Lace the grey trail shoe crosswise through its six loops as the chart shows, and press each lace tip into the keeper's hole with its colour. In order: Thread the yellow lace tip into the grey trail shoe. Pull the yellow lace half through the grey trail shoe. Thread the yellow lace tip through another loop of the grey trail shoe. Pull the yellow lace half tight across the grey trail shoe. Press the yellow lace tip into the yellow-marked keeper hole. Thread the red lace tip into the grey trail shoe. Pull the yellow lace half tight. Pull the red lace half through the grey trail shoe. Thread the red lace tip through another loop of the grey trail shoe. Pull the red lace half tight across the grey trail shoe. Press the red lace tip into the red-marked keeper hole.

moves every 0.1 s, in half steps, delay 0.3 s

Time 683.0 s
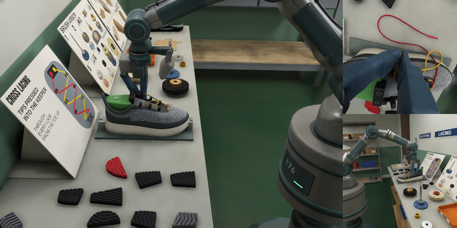C533 R481645493501599511600500494002e569543480

R484468506518460502500
R482470503518458505500
R478476499517454506500
R477480495517452508500
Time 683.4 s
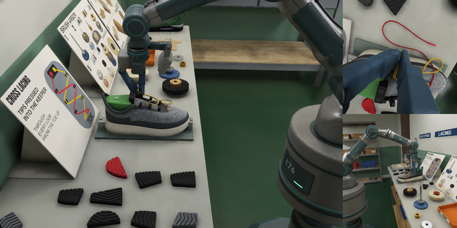C533 R479641495499599515600500506002e569543479

R473482492516452509500
R474480489516454509500
R475482487516454508500
R475484484515452510500
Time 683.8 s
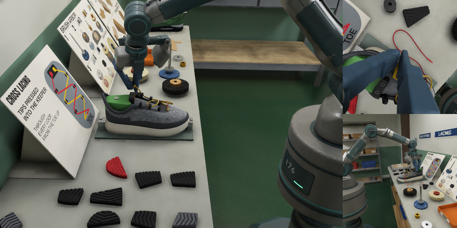C533 R474636496488596525592501539002e571541476

R477486477513452510500
R481488471509452511500
R482490465508452512500
R486492463507456512500
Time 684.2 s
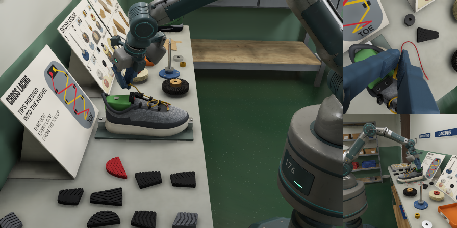C533 R468633493473592529573500569002e574538474

R490496464504470507500
R496498464502482504500
R498500466498490501500
R501500471498492501500
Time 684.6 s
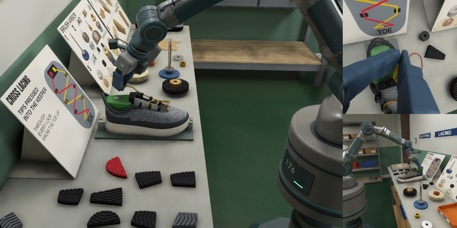C533 R463632486456587522544500590002e578535473

R503504480500494500500
R503508486
hold
hold
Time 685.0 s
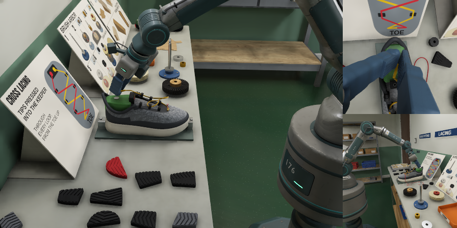C533 R462632480453587517535500594002e578534472

hold
hold
hold
hold
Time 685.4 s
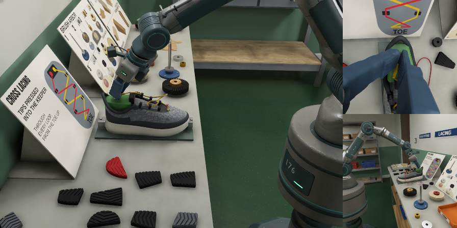C533 R462633478453587517534500594002e578535471

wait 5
R501498502501500504500
R499500504503500508500
R500500506503500509500
R501500504503500509500
R501500502
hold
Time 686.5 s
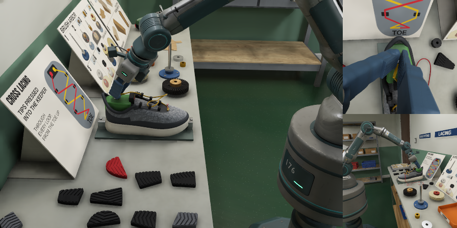C533 R462634479451585518534500594002e578535471

hold
R502500499500500500514
R502500499500500500505
hold
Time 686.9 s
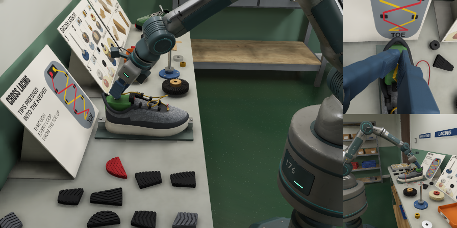C533 R462634479447583519534500594002e579534471

hold
hold
hold
hold
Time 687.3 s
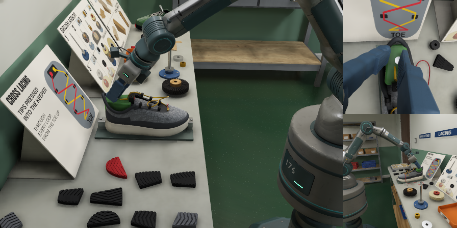C533 R462634479448583519534500594018e579534471

hold
hold
hold
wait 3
R501488504
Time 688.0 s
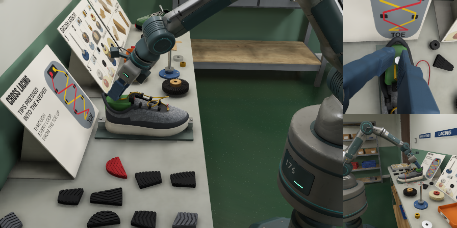C533 R462634479448583519534500594011e579534471

R504476505500504500500
R512472509493530492500
R523476510485556482500
R528482511482568477500
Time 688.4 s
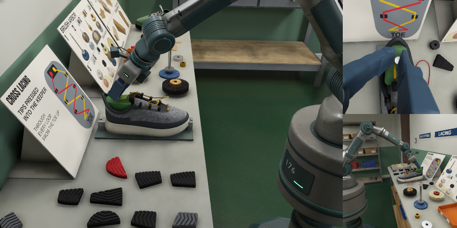C533 R461633480448583519534500594011e579534471

R528486510483572478500
R530488511486576483500
R533490511490578491500
R533490512495578497500
